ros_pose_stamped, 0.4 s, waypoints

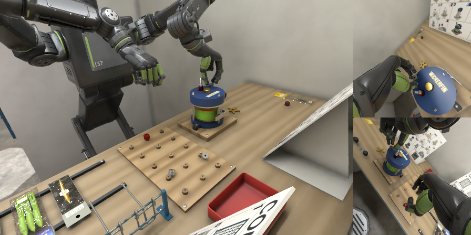R 384 -8 174, -1 0 -100, 91 42 0, 13, tips 18 27 106, 18 67 108, 6 43 74, -10 40 66, -22 39 60. L 466 202 155, 1 1 -100, -18 -98 -1, 19, tips 15 -30 124, 24 -64 125, 6 -64 125, -10 -41 65, -22 -40 58. Base. Camera 919 -343 408, -67 55 -49, 66 75 -7
right_pose: {position: {x: 0.3841, y: -0.0075, z: 0.1739}, orientation: {x: -0.538, y: -0.843, z: 0.000, w: 0.004}}
right_gripper: {position: 0.0134}
right_thumb: {thumb_x: 0.0177, thumb_y: 0.0268, thumb_z: 0.1064}
right_index: {index_x: 0.0175, index_y: 0.0672, index_z: 0.1081}
right_middle: {middle_x: 0.0064, middle_y: 0.0434, middle_z: 0.0740}
right_ring: {ring_x: -0.0100, ring_y: 0.0403, ring_z: 0.0661}
right_little: {little_x: -0.0216, little_y: 0.0387, little_z: 0.0597}
left_pose: {position: {x: 0.4658, y: 0.2020, z: 0.1552}, orientation: {x: -0.996, y: 0.090, z: -0.003, w: 0.003}}
left_gripper: {position: 0.0190}
left_thumb: {thumb_x: 0.0151, thumb_y: -0.0298, thumb_z: 0.1238}
left_index: {index_x: 0.0238, index_y: -0.0639, index_z: 0.1253}
left_middle: {middle_x: 0.0064, middle_y: -0.0638, middle_z: 0.1249}
left_ring: {ring_x: -0.0097, ring_y: -0.0405, ring_z: 0.0655}
left_little: {little_x: -0.0216, little_y: -0.0398, little_z: 0.0583}
base: {forward: 0.0000, left: 0.0000, turn_left: 0.000}

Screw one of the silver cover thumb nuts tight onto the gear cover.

right_pose: {position: {x: 0.3841, y: -0.0079, z: 0.1734}, orientation: {x: -0.538, y: -0.843, z: 0.000, w: 0.004}}
right_gripper: {position: 0.0136}
right_thumb: {thumb_x: 0.0176, thumb_y: 0.0261, thumb_z: 0.1065}
right_index: {index_x: 0.0172, index_y: 0.0677, index_z: 0.1080}
right_middle: {middle_x: 0.0064, middle_y: 0.0437, middle_z: 0.0736}
right_ring: {ring_x: -0.0100, ring_y: 0.0402, ring_z: 0.0658}
right_little: {little_x: -0.0212, little_y: 0.0388, little_z: 0.0590}
left_pose: {position: {x: 0.4661, y: 0.2010, z: 0.1471}, orientation: {x: -0.985, y: -0.170, z: -0.002, w: 0.005}}
left_gripper: {position: 0.0192}
left_thumb: {thumb_x: 0.0149, thumb_y: -0.0297, thumb_z: 0.1238}
left_index: {index_x: 0.0238, index_y: -0.0640, index_z: 0.1253}
left_middle: {middle_x: 0.0064, middle_y: -0.0639, middle_z: 0.1249}
left_ring: {ring_x: -0.0097, ring_y: -0.0406, ring_z: 0.0665}
left_little: {little_x: -0.0212, little_y: -0.0388, little_z: 0.0597}
base: {forward: 0.0000, left: 0.0001, turn_left: 0.000}
